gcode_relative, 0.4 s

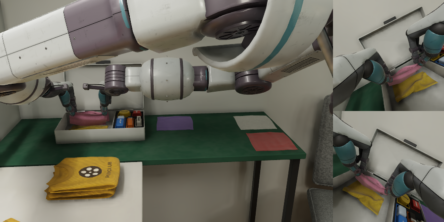R 856 192 81, 36 5 -93, 91 -26 33, 0, tips 20 47 154, 26 62 154, 9 55 85. L 907 307 81, 22 -29 -93, -83 45 -34, 0, tips 21 -48 155, 25 -66 155, 9 -55 85. Base. Camera -345 500 519, 84 -41 -35, -44 -90 -1

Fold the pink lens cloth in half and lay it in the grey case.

T1 G91 G1 X-14.2 Y5.7 Z-13.0
T2 G91 G1 X-13.8 Y5.8 Z-12.4
